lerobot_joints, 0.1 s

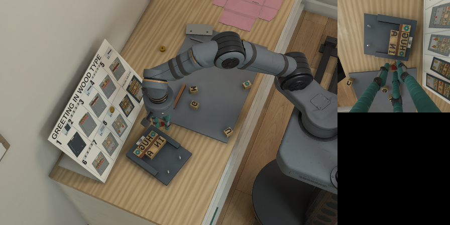R joints 28 -61 44 77 -19 69 67, 567 167 99, -1 0 -100, 80 61 0, 27. Torso joints 725. Base. Camera 142 825 1644, 24 -40 -88, -91 -41 -6
{"j1.pos": 28.3, "j2.pos": -61.4, "j3.pos": 43.9, "j4.pos": 77.3, "j5.pos": -18.8, "j6.pos": 69.4, "j7.pos": 66.6, "grip.pos": 21, "t1.pos": 724.6, "forward.pos": 0.0, "left.pos": 0.0, "turn_left.pos": 0.0}

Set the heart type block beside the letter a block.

{"j1.pos": 21.2, "j2.pos": -59.3, "j3.pos": 48.1, "j4.pos": 70.7, "j5.pos": -19.6, "j6.pos": 71.8, "j7.pos": 94.5, "grip.pos": 16, "t1.pos": 723.2, "forward.pos": 0.0, "left.pos": 0.1, "turn_left.pos": 0.0}
